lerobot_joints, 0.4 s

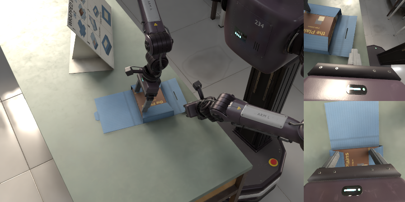R joints 105 38 -114 112 -73 -13 4, 491 -168 41, 30 -11 -95, -35 -94 0, 96. L joints 82 42 -104 117 -39 11 -124, 347 -34 23, -19 -67 -72, -96 28 0, 0. Torso joints 695. Base. Camera 1006 609 1213, -36 -50 -79, -79 61 -2
{"right_j1.pos": 104.8, "right_j2.pos": 37.7, "right_j3.pos": -113.9, "right_j4.pos": 112.2, "right_j5.pos": -73.0, "right_j6.pos": -13.3, "right_j7.pos": 3.7, "right_grip.pos": 87, "left_j1.pos": 82.4, "left_j2.pos": 42.5, "left_j3.pos": -104.1, "left_j4.pos": 116.6, "left_j5.pos": -38.7, "left_j6.pos": 11.4, "left_j7.pos": -124.1, "left_grip.pos": 0, "t1.pos": 694.6, "forward.pos": 0.0, "left.pos": 0.0, "turn_left.pos": 0.0}

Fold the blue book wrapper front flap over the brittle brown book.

{"right_j1.pos": 104.3, "right_j2.pos": 37.8, "right_j3.pos": -114.3, "right_j4.pos": 112.1, "right_j5.pos": -72.6, "right_j6.pos": -13.6, "right_j7.pos": 3.3, "right_grip.pos": 87, "left_j1.pos": 84.5, "left_j2.pos": 46.2, "left_j3.pos": -104.0, "left_j4.pos": 122.6, "left_j5.pos": -34.3, "left_j6.pos": 4.0, "left_j7.pos": -129.2, "left_grip.pos": 0, "t1.pos": 694.8, "forward.pos": 0.0, "left.pos": -0.1, "turn_left.pos": 0.0}
